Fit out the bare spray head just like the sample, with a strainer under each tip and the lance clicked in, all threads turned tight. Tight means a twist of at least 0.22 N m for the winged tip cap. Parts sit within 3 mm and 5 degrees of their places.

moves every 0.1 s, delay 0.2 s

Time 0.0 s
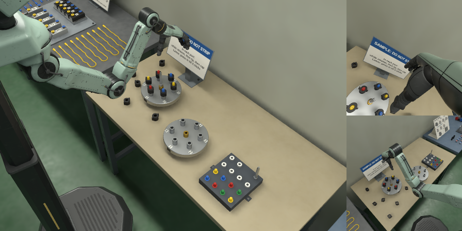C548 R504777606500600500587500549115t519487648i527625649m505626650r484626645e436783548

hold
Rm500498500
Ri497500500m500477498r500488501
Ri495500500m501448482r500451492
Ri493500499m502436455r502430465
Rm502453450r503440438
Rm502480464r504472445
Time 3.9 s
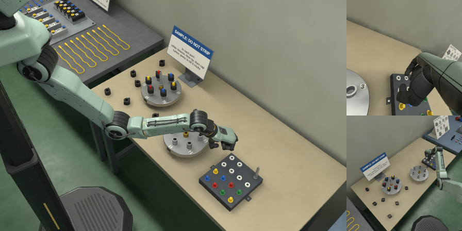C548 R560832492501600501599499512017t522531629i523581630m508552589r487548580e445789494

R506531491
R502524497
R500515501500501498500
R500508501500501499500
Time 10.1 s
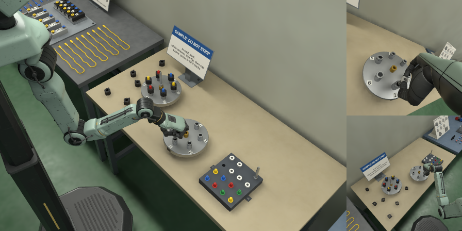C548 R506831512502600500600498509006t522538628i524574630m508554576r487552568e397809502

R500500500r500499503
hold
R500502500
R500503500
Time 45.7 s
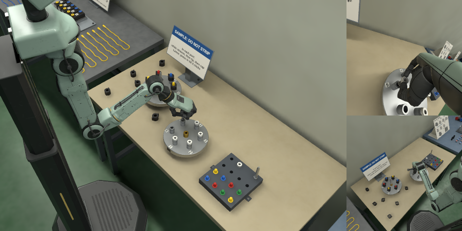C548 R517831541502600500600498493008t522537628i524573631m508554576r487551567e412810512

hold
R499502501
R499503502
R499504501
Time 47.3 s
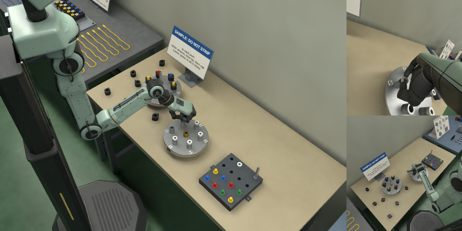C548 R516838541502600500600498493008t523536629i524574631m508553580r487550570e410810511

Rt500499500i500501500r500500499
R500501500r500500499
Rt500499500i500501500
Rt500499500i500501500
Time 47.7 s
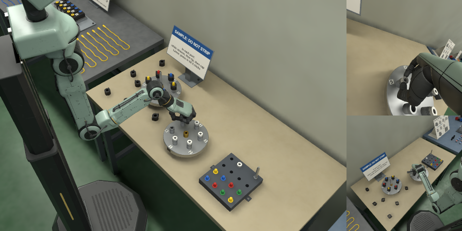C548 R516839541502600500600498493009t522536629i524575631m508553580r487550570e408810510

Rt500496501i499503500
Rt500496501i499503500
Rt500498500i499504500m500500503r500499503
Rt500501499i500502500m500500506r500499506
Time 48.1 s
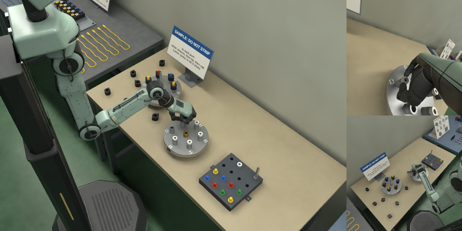C548 R516839541502600500600498493013t522533629i523577631m508553580r487550570e408810510

R500499500t500501499i500502500m500500507r500499507
R500494500t500499500i500502500m500500506r500499506
R501489499
R509486493t500499500m500500502r500500502
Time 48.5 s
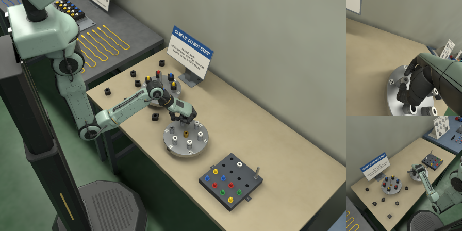C548 R516839541502600500600498493015t522532629i523580631m508552586r487549577e408810510

R518485485r500500501
R528488477
R535493470
R539497467m500500501
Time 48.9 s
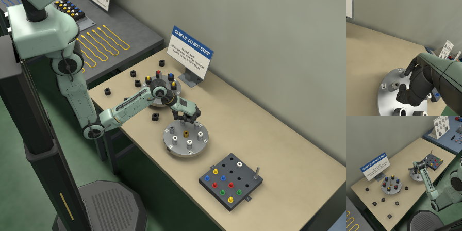C548 R522833537502600500600498493017t522531629i523581631m508552589r487548579e413810512

R540499466
R539501466
R539503467
R539505467
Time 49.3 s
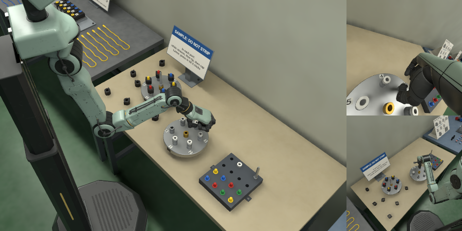C548 R538832521501600500600499494017t522531629i523581631m508552590r487548579e426808512

R539506467
R539508467500500499500
R539510467
R538512468
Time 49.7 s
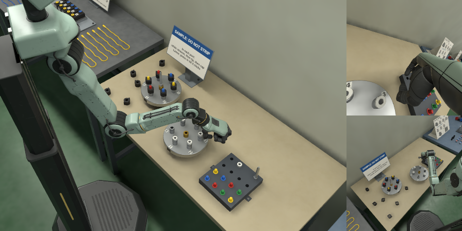C548 R556834506501600500600499494017t522531629i523581631m508552590r487548579e441804508

R538514469
R536518471
R531521474
R522522482
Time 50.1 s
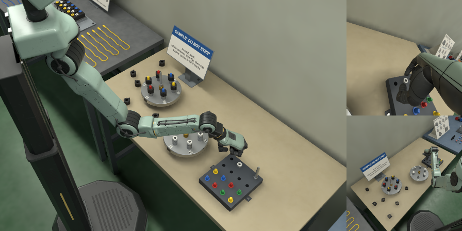C548 R572840491501600501600499494017t522531629i523581631m508552590r487548579e456797502

R513522490
R505518496
R501512500
R499507501
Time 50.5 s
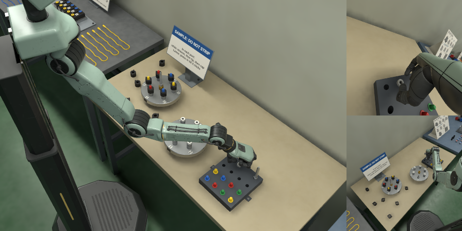C548 R581849483501600501600499494017t522531629i523581631m508552590r487548579e465791498

hold
hold
R500500501500499500500
hold
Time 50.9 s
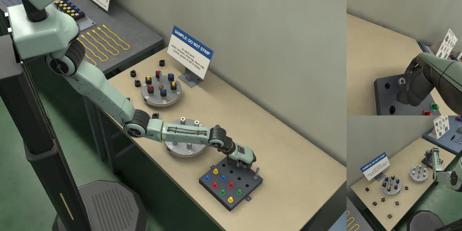C548 R581852483502600500600498494017t522531629i523581631m508552590r487548579e465791498

hold
R500505500
R500511500t500502500i500498500
R500510500t500505500i500495500
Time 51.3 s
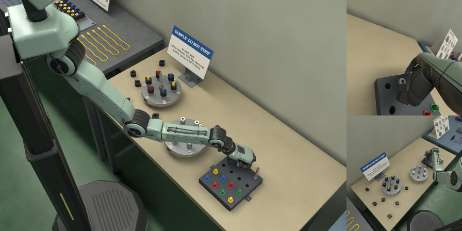C548 R581852484502600500600498495017t522531629i523581631m508552590r487548579e465791498

R500506501i500495500
Ri501495500
R499502500t500501500i501495500
Rt500498499i500498499m500500499
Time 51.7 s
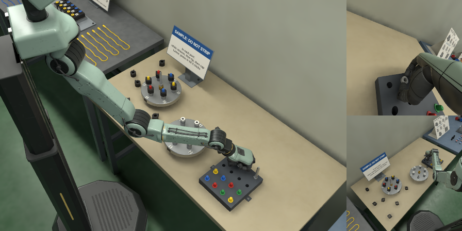C548 R581855484502600500600498494011t522535629i523577631m508552590r487548579e466791498

Rt500501499i500496498m500500497r500500497
Rt501504498i501496498m500499496r500500496
R499500501i501496498m500500496
R499496501t500505498i501494498m500500496r500500497
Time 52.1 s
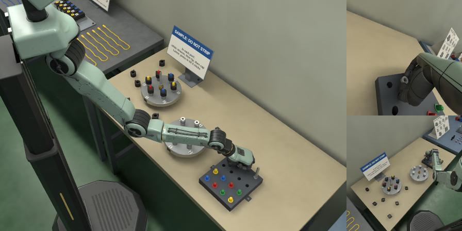C548 R581856484502600500600498494010t522535628i524575630m508552588r487548578e466791498

R500489500t500504499m500500496r500500497
R500479500t500502500i500497500m500500496r500500497
R498471501t500501500i500498500m500500496r500501497
R489468506
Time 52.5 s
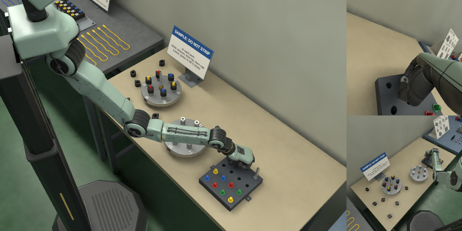C548 R581852484502600500600498495007t523536628i524574630m508552583r487548574e465791498

R478468512t500502499i501496498m500501498r500501498
R469472518t500503499m500501498r500501498
R463476522t500504498i501495497m500501498r500501498
R459481523i501494498m500501498r500501498
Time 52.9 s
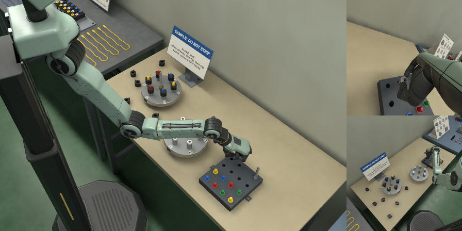C548 R574839487502600500600498494008t523536628i524574630m508553579r487550571e460794499

R457484524t500505498m500501498r500501498
R456487525t500505498i501493498
R455489525
R454490525
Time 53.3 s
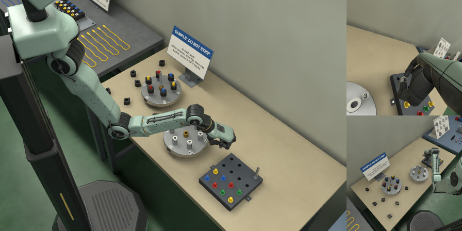C548 R556830498503600500600497494008t523537628i524573630m508554576r487551568e446802504

R454491525
R454493525
R454495526
R454497526
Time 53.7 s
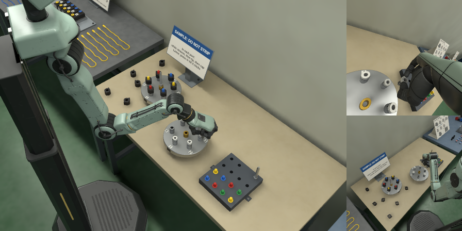C548 R536826510503600500600497494008t523537628i524573631m508554576r487551568e429808509

R454499526
R455501525
R458504524
R467509519
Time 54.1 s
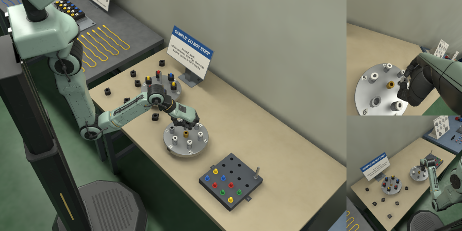C548 R516824521503600500600497494008t523537628i524573631m508554576r487551568e412810510

R477514513
R488514507
R497512502
R500507500t500504499i501495497
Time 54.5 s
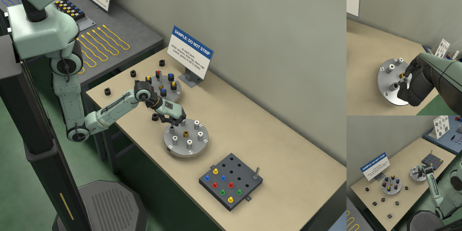C548 R503829529502600500600498494008t523537628i524573631m508554576r487551568e397810508

Rt500502500i501496498
Ri500497499m500499501r500500501
Rm500499502r500500502
Rm500499503r500499503
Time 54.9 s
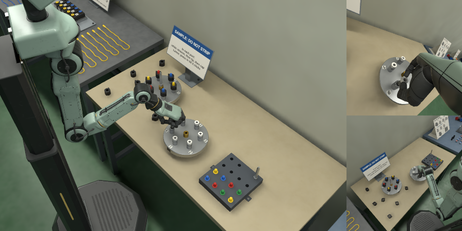C548 R503831529502600500600498494008t523536629i524573631m508554576r487551568e395810507

R500501501i501497498
R501503501
R500504500
R500504500
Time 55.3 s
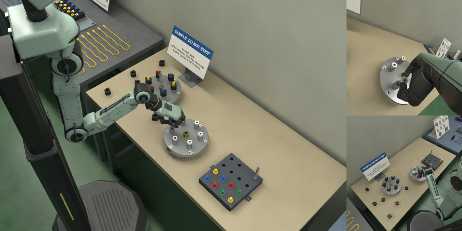C548 R503831529502600500600498495008t523536629i524573631m508553579r487550571e395810507

R500504500
R500504500
hold
R500501500
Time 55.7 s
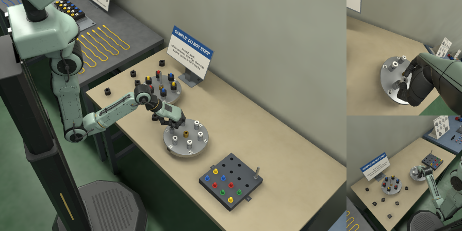C548 R503833529501600500600499495008t523536629i524573630m508553579r487550571e395809507

hold
hold
R500507500
R500514500
R500514500
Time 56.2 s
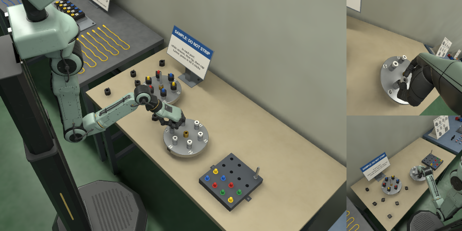C548 R503834529502600500600498495008t523536629i524573630m508553579r487550571e394809507

R500509500t499502499i500498499m500500501
R500505500t500501500i500499500
Rt500499500i500501500m500500499
Rm500500499
